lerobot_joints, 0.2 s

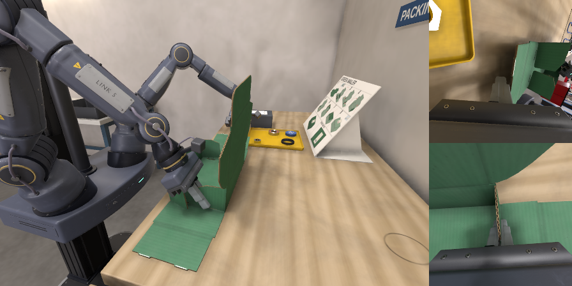R joints -33 29 -21 115 -46 16 55, 511 -112 24, 51 7 -85, 0 -100 -9, 2. L joints 16 37 -13 81 30 79 -39, 493 273 31, -2 -71 -71, -2 -71 71, 0. Torso joints 430. Base. Camera 664 -503 359, -28 88 -38, 95 30 -2
{"right_j1.pos": -32.8, "right_j2.pos": 28.8, "right_j3.pos": -20.7, "right_j4.pos": 114.6, "right_j5.pos": -46.0, "right_j6.pos": 16.0, "right_j7.pos": 54.9, "right_grip.pos": 2, "left_j1.pos": 16.0, "left_j2.pos": 36.5, "left_j3.pos": -12.7, "left_j4.pos": 80.6, "left_j5.pos": 29.6, "left_j6.pos": 78.7, "left_j7.pos": -38.5, "left_grip.pos": 0, "t1.pos": 429.8, "forward.pos": 0.0, "left.pos": 0.0, "turn_left.pos": 0.0}

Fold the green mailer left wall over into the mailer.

{"right_j1.pos": -38.0, "right_j2.pos": 31.1, "right_j3.pos": -24.5, "right_j4.pos": 113.9, "right_j5.pos": -48.6, "right_j6.pos": 18.7, "right_j7.pos": 58.1, "right_grip.pos": 0, "left_j1.pos": 13.4, "left_j2.pos": 33.8, "left_j3.pos": -12.3, "left_j4.pos": 81.5, "left_j5.pos": 29.4, "left_j6.pos": 79.4, "left_j7.pos": -35.1, "left_grip.pos": 20, "t1.pos": 429.6, "forward.pos": -0.1, "left.pos": 0.0, "turn_left.pos": 0.0}
